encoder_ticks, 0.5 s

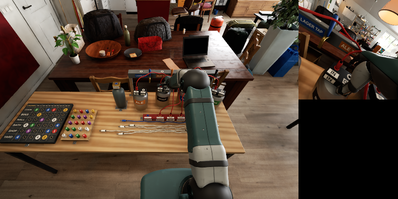R joints -1 58 80 -8 13, 789 37 216, 23 14 -96, 97 -16 20, 51, tips 15 2 124, 15 92 125, 6 43 74. Torso joints 801. Base. Camera 18 172 949, 65 -1 -76, -1 -100 0
2035,2710,2962,1956,2196,51,15,2,124,15,92,125,6,43,74,801,0,0,2048

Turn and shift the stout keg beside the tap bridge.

2035,2745,2948,1935,2196,51,15,2,124,15,91,125,6,44,74,801,0,0,2048
